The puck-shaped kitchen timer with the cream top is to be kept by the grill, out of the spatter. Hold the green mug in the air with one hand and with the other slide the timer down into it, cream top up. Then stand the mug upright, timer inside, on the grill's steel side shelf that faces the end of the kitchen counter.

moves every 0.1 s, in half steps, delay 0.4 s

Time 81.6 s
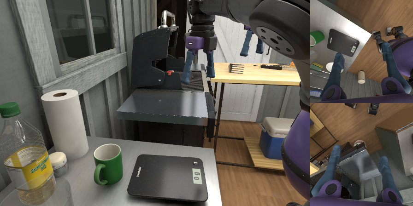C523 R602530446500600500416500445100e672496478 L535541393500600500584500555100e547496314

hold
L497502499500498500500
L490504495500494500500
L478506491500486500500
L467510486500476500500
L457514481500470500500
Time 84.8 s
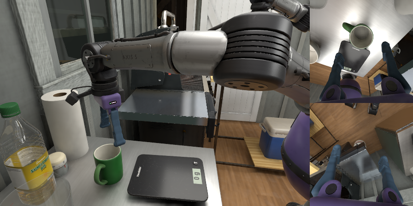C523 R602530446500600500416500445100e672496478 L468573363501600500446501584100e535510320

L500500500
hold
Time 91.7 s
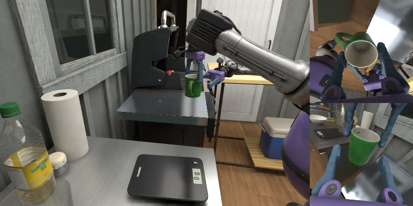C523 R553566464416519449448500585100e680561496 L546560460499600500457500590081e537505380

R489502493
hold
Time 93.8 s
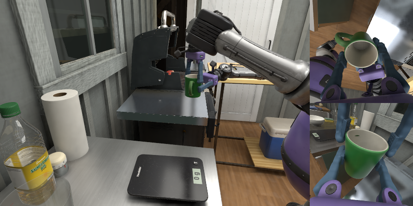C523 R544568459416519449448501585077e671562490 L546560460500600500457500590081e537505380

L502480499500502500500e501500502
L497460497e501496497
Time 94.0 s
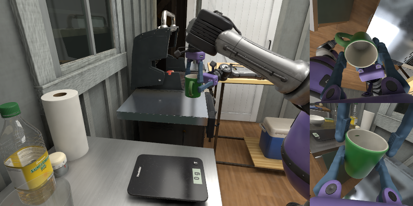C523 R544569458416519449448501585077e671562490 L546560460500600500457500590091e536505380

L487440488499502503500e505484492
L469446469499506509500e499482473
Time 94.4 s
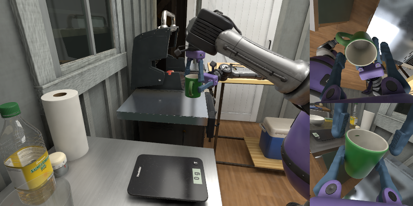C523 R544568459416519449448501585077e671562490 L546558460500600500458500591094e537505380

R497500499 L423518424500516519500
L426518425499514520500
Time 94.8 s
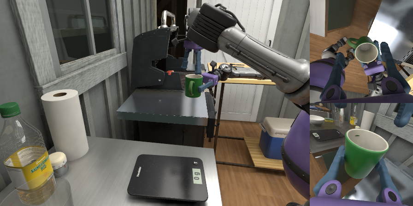C523 R544568459416519449448501585077e671562490 L539548453493600500462498593094e535502373

L427520427498516518500
L426520425498514518500
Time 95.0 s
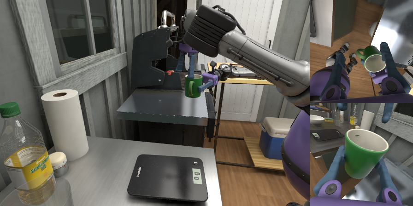C523 R544568459416519449448501585077e671562490 L531550444486599501469495595094e532504364

L427520427499514520500
L427520427498514518500
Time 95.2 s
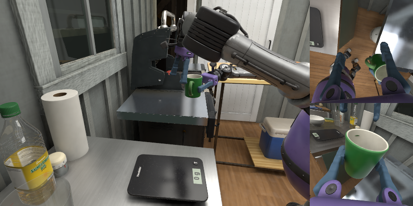C523 R544568459416519449448501585077e670562490 L523552436479598502474493596094e531505355

L428522426497512516500
L428524426495510517500
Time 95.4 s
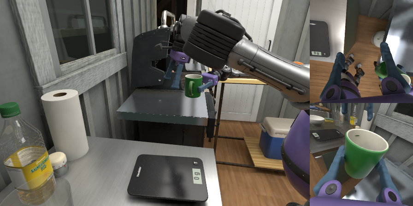C523 R544568459416519449448501585077e670562490 L514555427472596503481492598094e529508346

L429524428495510517500
L427524428497510514471
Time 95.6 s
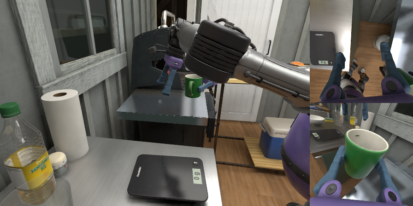C523 R544568459416519449448501585077e670562490 L506557419465594504487491599094e529513337

L427526427497508514500
L428526426497508514500
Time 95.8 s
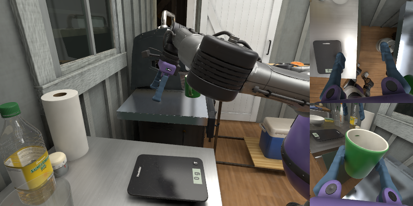C523 R544568459416519449448501585077e670562490 L500559413462592505492491599094e529519328

L428526426495508515500
L428524426495508515500
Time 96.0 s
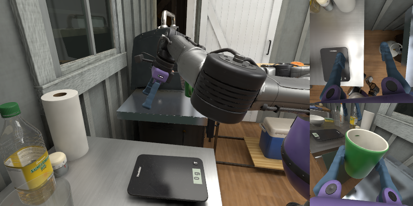C523 R544568459416519449448501585077e670562490 L490562402455589506498492600094e530525321

L429526428497508514500e523552464
L427526433497506514500e523542470
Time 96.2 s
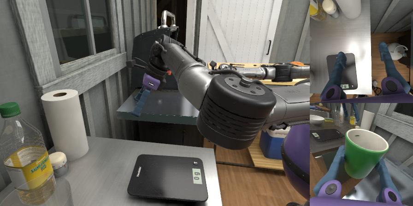C523 R544568459416519449448501585077e670562490 L482565394451587507502493600078e531533315

L424530438496506512500e517532481
L420532455497506510500e506512494
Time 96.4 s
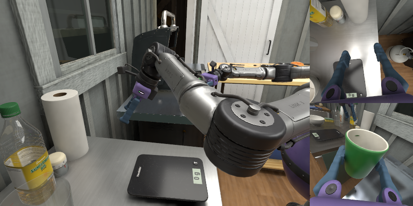C523 R544568459416519449448501585077e670562490 L474568386447584507506495600065e534541310

L416536469498504507500e494488506
L419534487500502506500
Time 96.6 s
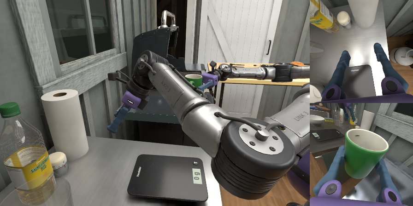C523 R544568459416519449448501585077e670562490 L466571378443582508509497600065e536547306

L424536502
L437528508
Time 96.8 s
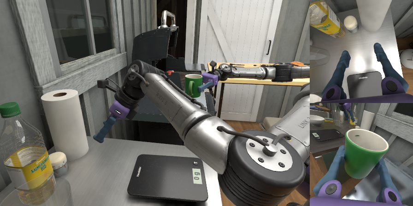C523 R544568458416519449448501585077e670562490 L458574371439579508512499599065e538551304

L458516507501500502500
L476508504
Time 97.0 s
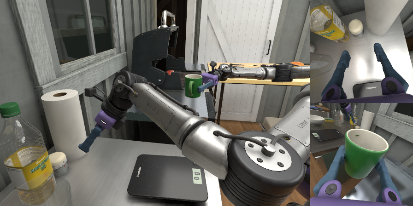C523 R544568458416519449448501585077e670562490 L448579367438578509514500599065e537550305

hold
L499500503
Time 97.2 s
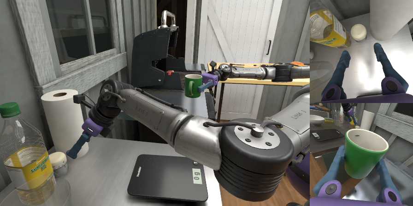C523 R544568458416519449448501586077e670562490 L440583366437577509514500599065e535544308

hold
hold
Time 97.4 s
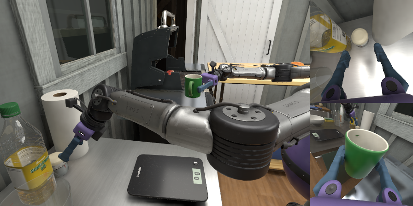C523 R544568459416519449448501585077e670562490 L435586367437577509514501599065e533540312

L492506501
L482516502
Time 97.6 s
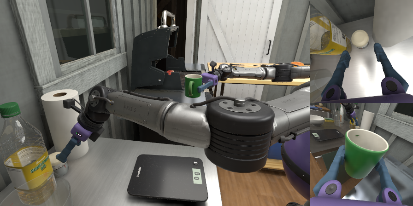C523 R544568459416519449448501585077e670562490 L434586367436577509514501599065e532539313

L472524504500498500500
L465526504
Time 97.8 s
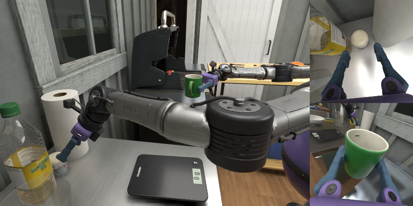C523 R544568459416519449448501585077e670562490 L434586367436577509514500599065e532539313

L466524506
L468524505
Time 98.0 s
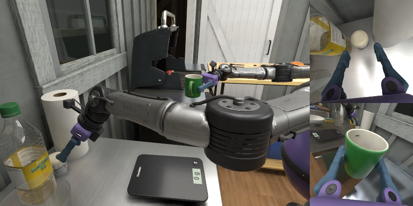C523 R544568459416519449448501585077e670562490 L433586367436577509514500599065e532538314

L467522503e484486555
L467520503e484492557
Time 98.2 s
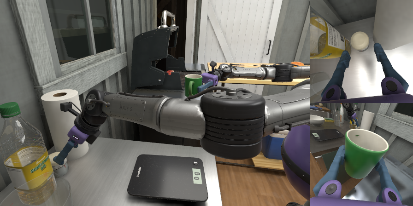C523 R544568458416519449448501585077e670562490 L430589368436577508514500599065e530535317

L476514504e490500542
L486510503e494504525
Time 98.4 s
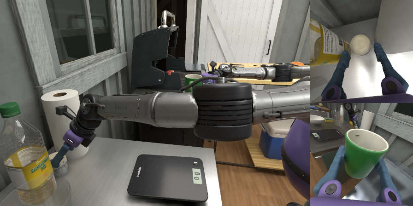C523 R544568459416519449448501585077e670562490 L426592368436577508513500599065e528532323

Le500500511
L498500501
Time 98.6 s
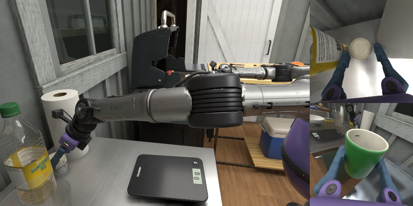C523 R544568458416519449448501586077e670562490 L422595368436577508513500599065e526531329

hold
hold
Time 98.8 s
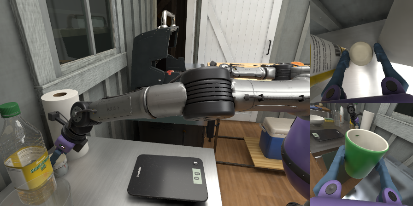C523 R544568459416519449448501585077e670562490 L419597369436577508513500599065e525531334

L500500500500500500460
L500500500500500500460
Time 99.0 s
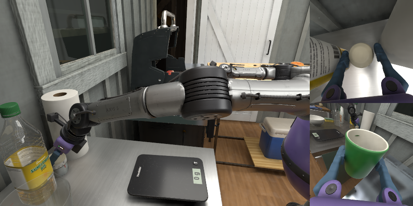C523 R544568459416519449448501585077e670562490 L418597369436577508513500599065e524531336

L500500500500500500460
L502500499500500500490
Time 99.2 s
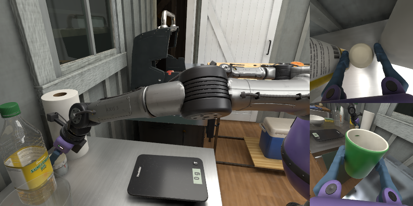C523 R544568459416519449448501585077e670562490 L418597369436577508513500599065e524531336

L502500499500500500490
L500500500500500500490
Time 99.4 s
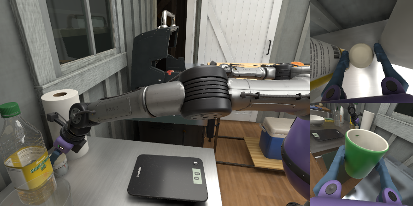C523 R544568459416519449448501585077e670562490 L418597369436577508513500599062e524531336

hold
hold
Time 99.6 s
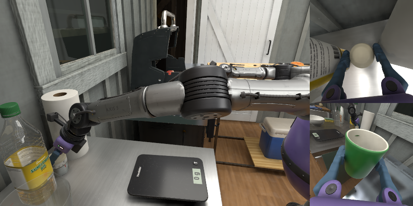C523 R544568459416519449448501585077e670562490 L418597369436577508513500599060e524531336

hold
hold
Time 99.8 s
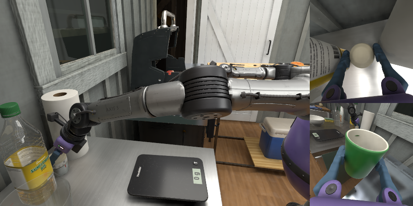C523 R544568459416519449448501585077e670562490 L418597369436577508513500599060e524531336

hold
L510492498
L524484496e510478469
L540470492
L552460490
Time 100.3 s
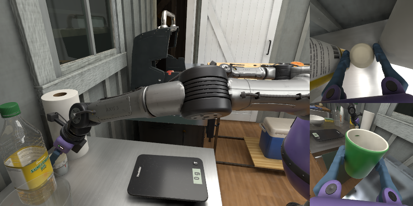C523 R544568459416519449448501585077e670562490 L418597369436577508513500599060e524531336

R503498501504500499500 L565456491e530538402
R501498502507500495500 L575452494501502497500e533596399
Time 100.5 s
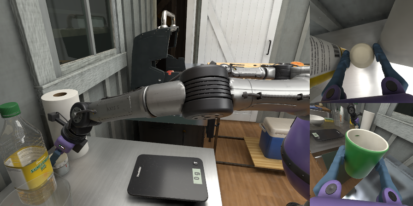C523 R544568459416519449448501585077e670562490 L420596369436577508513501599060e525530335

R501496504514500493500e498454511 L579450507508504499500e537632425
R505496507521500488500 L584450525515508499500e532630459
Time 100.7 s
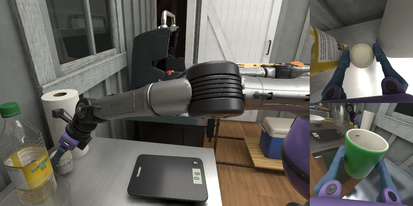C523 R544568459416519449448501585077e670562490 L425593368436576508514500599060e527528329

R506496511526500484500 L583454540520512497500e527594480
R506498511529500481500 L583458553526516495500
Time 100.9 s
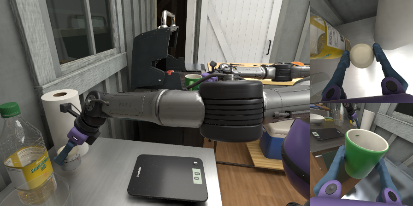C523 R544568459416520449448500585077e670562490 L430589367436577508514501599060e530531318

R506494511529500481500 L583464559528518494500
R506494511530500483500 L583464564530520495500
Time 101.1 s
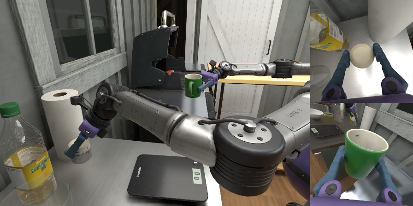C523 R544568459417527451448496585077e670557491 L441582369437576513516496599060e534546309

R506496511530500483500 L583464564530520495500
R506496511529500481500 L583464564531520493500e513534502
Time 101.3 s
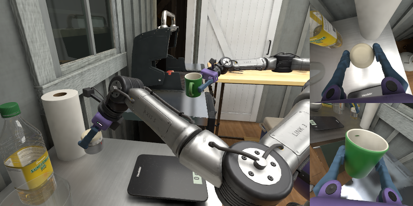C523 R545568460419534453447492585077e670549492 L448579373438576521520490598060e537557307

R506494511530500483500 L583462564531520493500e511528502
R506494511530500483500 L583462564530522495500e512530504
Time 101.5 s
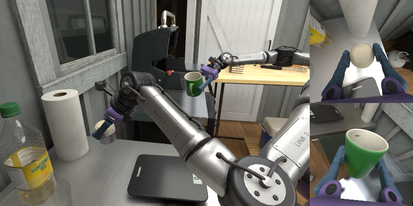C523 R545568461422548459446484583077e668540492 L460574381442573536527476593060e540563306

R506494511530500483500 L585462563530522495500e511530507
R506494511529500481500 L585462563532520495500
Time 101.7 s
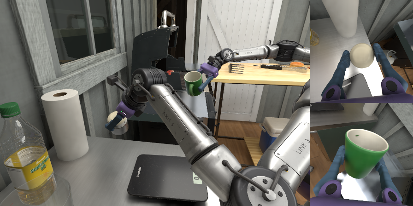C523 R546567463426557465445478581077e667533491 L469570389446569548534465588060e541569306

R506494511529500481500 L585462563532520495500
R506494511530500483500 L585462563532520495500
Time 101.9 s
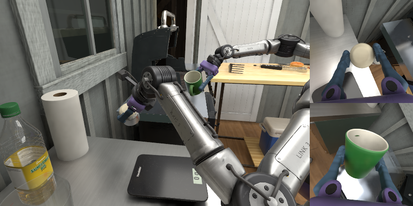C523 R547567464430566472443473578077e665526488 L478566396451564560539455580060e543572307

R506494511528500483500 L585462563530520495500
R506494511524500485500 L584460561530520495500
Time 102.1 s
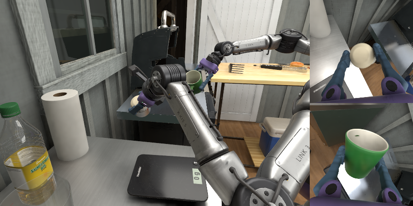C523 R547567465435573480441468574077e663520485 L487562403457557570544446571060e544575307

R505494507517500489500 L584462561531520493500e500518517
R503496503511500494500 L584464561531520493500
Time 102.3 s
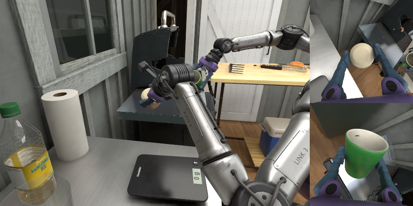C523 R548566466441580489439464570077e661516481 L496558411464549579548437561060e545578309

R503498503506500498500 L581472564528520496500
R501498502 L578482569525516497500
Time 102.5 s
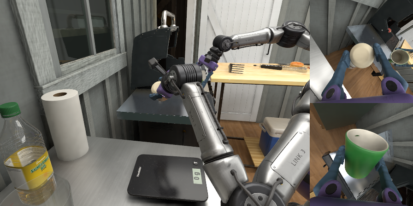C523 R548566467446584497436461566077e658512477 L505553418470540587551430550060e545581311

L570498570518512498500
L558512566512508498500
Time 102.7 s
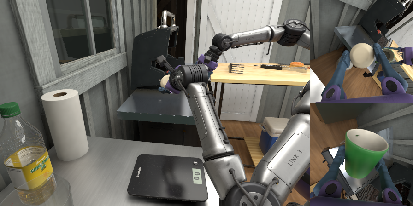C523 R549565468449586502435459564077e657511474 L514550425478530593552424538060e545583313

L539518550
L522516530
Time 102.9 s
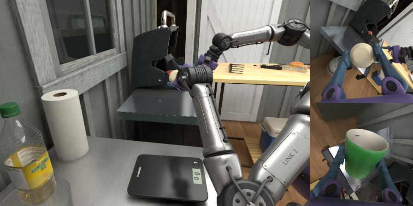C523 R549565468449586504435458563077e656510474 L523547432484521597554420526060e544585316

L509510514
R501498497
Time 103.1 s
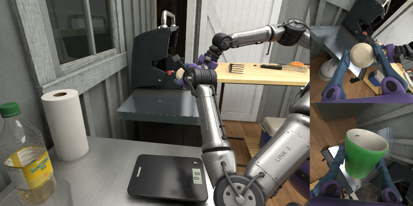C523 R549565469449586504435458563077e656510474 L530547440488515598554418519060e543586321

hold
hold
